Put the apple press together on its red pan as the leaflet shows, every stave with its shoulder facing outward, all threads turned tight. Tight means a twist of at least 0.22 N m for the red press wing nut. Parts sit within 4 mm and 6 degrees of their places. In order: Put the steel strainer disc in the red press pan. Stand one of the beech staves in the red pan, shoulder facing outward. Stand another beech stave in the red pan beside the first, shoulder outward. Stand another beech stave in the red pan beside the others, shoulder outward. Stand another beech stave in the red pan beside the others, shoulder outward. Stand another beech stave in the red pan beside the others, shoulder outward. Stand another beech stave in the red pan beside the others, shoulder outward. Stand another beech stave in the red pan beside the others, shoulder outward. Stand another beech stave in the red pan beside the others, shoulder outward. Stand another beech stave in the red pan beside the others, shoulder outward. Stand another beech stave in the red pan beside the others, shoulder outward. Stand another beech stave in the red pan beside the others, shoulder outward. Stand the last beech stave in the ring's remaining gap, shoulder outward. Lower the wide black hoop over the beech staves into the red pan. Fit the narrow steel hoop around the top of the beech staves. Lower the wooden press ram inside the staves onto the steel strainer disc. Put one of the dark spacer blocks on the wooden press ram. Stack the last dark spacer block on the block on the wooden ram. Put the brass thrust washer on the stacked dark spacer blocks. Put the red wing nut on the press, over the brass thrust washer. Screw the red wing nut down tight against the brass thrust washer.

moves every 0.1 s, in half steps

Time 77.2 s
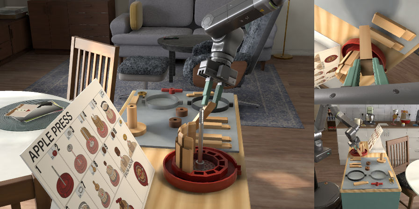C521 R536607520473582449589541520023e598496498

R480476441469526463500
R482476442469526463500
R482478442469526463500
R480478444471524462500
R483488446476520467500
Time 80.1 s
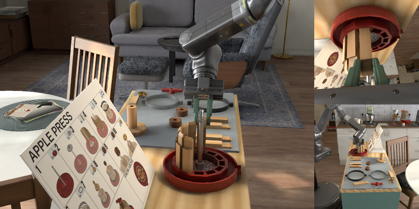C521 R528611496489569428599500485023e584503496

R502510500
R502510498
R502508500
hold
R502500500
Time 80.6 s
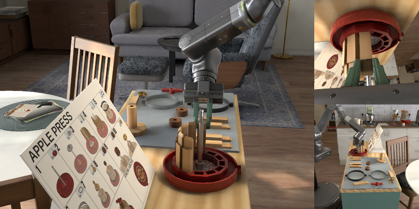C521 R528614496489569428599500485023e583504496

hold
hold
R502500500500500500510
hold
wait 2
R502494502
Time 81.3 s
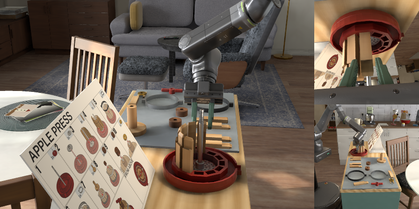C521 R528614497489569428599500485033e583505496

R504486512
R508480521503498504500
R511482527509494515500
R513490528515488526500
R516502524522482535500
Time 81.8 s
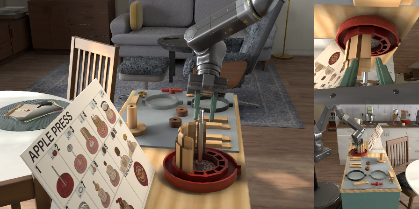C521 R531611503484573433599514492033e587502497

R518510521527480540500
R519514517529478542500
R519514517529478542500
R519514517531478541500
R521514519533478539500
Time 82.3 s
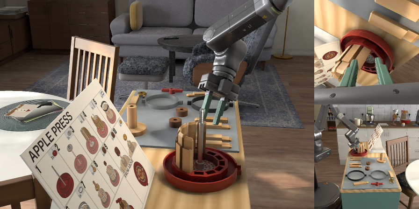C521 R535615508466579449585549521033e595496495

R521512519535480537500
R523514518535480537500
R526514520537480536500
R526514520540482534500
R524512520542482531500
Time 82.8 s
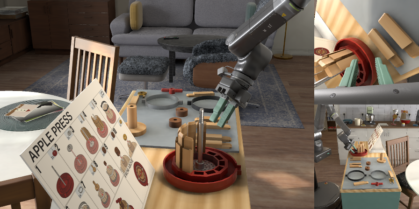C521 R541619514447579469559560554033e603492494

R524510520541482528500
R526508520540482524500
R523506518540482522500
R523504518541482517500
R521504519543482513500
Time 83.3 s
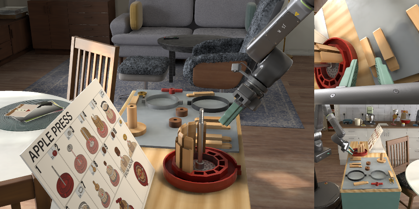C521 R547621519435575489537544582033e608490496

R521502517542482511500
R521502517540482509500
R519502517540482507500
R517504515539484504500
R514508514539484502500
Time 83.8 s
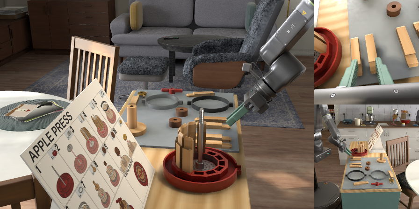C521 R552622524431572506520511597033e612490498

R510514512533486501500
R503520508518492501500
R496522503
hold
hold
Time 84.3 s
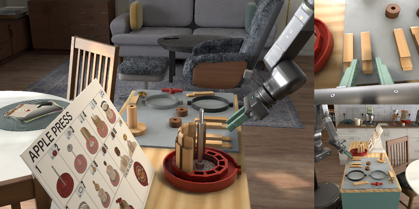C521 R552626526430571511515500599033e610493504

hold
hold
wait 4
R498510498
R496522499
R492532501
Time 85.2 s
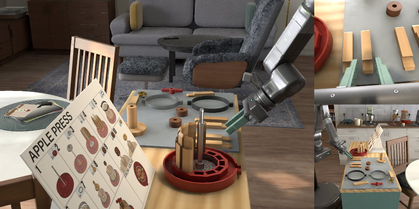C521 R552629526430571511515500599033e608495506

R492534501
R492532499
R494524499
R498512498
hold
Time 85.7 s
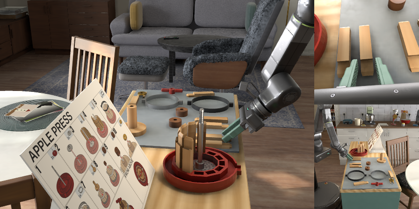C521 R550636526430571511515500599033e603501513

hold
R502500500500500500467
hold
hold
R502498498
hold
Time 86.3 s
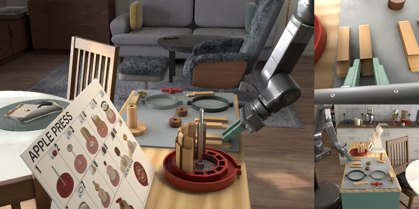C521 R550636526430571511515500599023e603501513

hold
R502496498
R500484498
R500470498498500500500
R501462492488508500500
R500460486476516502500
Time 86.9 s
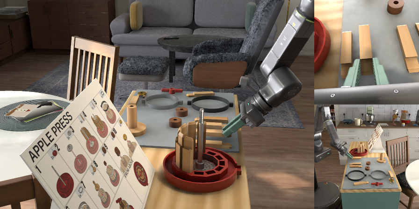C521 R550631525430571510518504598023e606497508

R497466482466522502500
R497474480460524503500
R495480481458526501500
R495482481457528499500
R494482479455528497500
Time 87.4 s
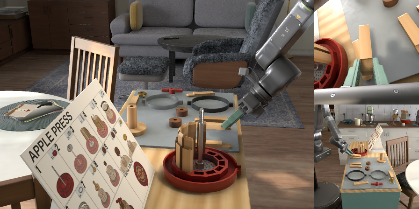C521 R548624521431572500539538584023e608492499

R494480477455526495500
R494478477454526494500
R492478477456528491500
R494476477456526489500
R494474475456526489500
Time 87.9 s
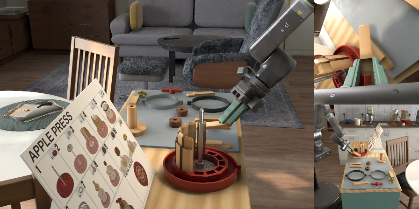C521 R547619515434574486560563550023e609489493

R494472475455526485500
R494474475455526483500
R494474475456526481500
R494472475456526479500
R494472475455528475500
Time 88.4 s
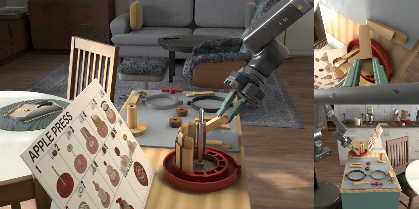C521 R545611508441575470577563506023e611487488

R494476477457528475500
R494478477459528474500
R492478477459528472500
R492478477459528472500
R490478477459530472500
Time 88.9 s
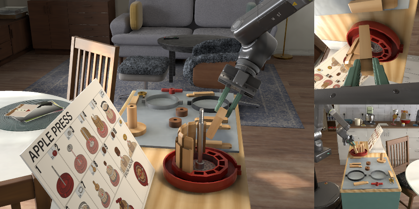C521 R542605502450574455586536464023e610486487

R488478476461530472500
R485482474463528472500
R484494474468522477500
R482508475477514486500
R484518476489508494500
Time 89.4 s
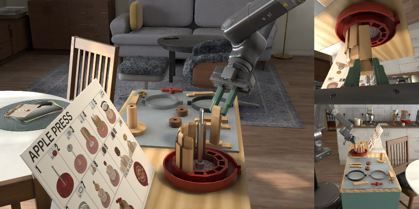C521 R538603496455569443579501439023e606488488

R486520480
R494512487
hold
hold
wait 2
R502500500
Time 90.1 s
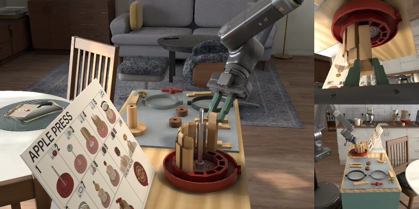C521 R536606493455569443578500438023e603490488

R502504500
R502508500
R502510498
R502510498
R502510498
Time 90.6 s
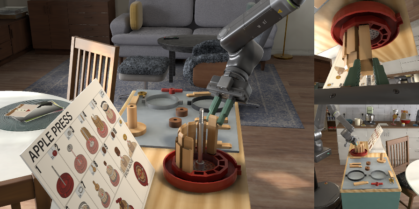C521 R536608493455569443578500438023e602491489

R502510500
R502510500
R502510498
R502510498
R502510498
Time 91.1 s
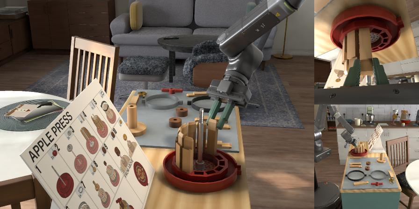C521 R536612493455569443578500438023e600492490

R502510500
R502508500
R502504500
R502502498
hold
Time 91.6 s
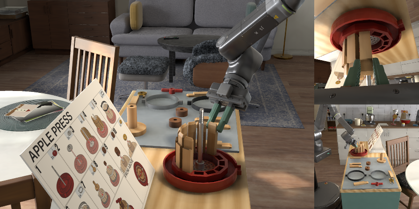C521 R536613493455569443578500438023e598493491

hold
R502500498500500498510
hold
R502500498500500500500
hold
R502496502
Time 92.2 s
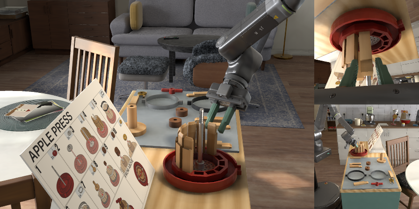C521 R536614493455569443578500438033e598493491

R507488507
R514482514500502500500
R520484521498512502500
R520490525497522507500
R519504527497536509500
